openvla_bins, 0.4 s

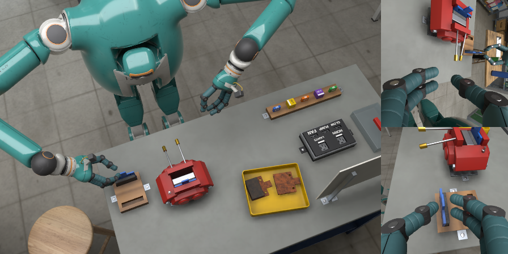R -256 152 1255, 75 19 64, 25 81 -53, 17, tips 0 -17 145, 12 16 146, -12 16 147. L 59 -62 1259, -49 75 45, -73 -7 -68, 18, tips 0 18 145, 12 -17 146, -12 -17 147. Base. Camera 2128, -5 -46 -89

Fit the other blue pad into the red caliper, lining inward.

139 133 145 130 128 128 34 128 128 128 128 128 128 128 128 128 128 128 128 128 128 128 38 128 128 128 128 128 128 128 128 128 128 128 128
